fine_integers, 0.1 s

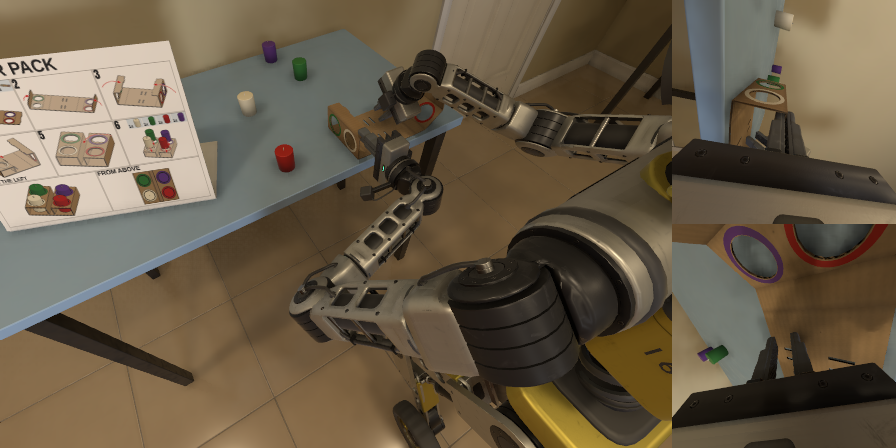R 602 -46 823, 59 2 -81, -81 -2 -59, 19. L 507 71 866, 100 3 0, 0 0 100, 2. Base. Camera 43 401 1336, 50 -27 -82, -50 -87 -2
60195,-4559,82302,-18758,18308,-5924,1920,50715,7116,86556,11909,12314,12272,171,0,0,0

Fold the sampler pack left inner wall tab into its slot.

60220,-4644,81420,-18881,18379,-5925,2001,50722,7093,86455,11942,12309,12270,1,1,3,2
